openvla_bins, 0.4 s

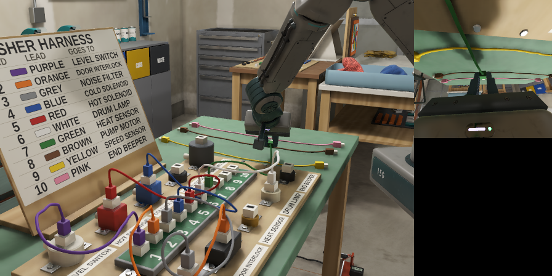R 172 10 1195, 19 48 85, -97 -7 25, 15. Base. Camera 417, 0 -95 -30

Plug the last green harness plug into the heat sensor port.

118 105 107 138 115 95 0 128 128 128
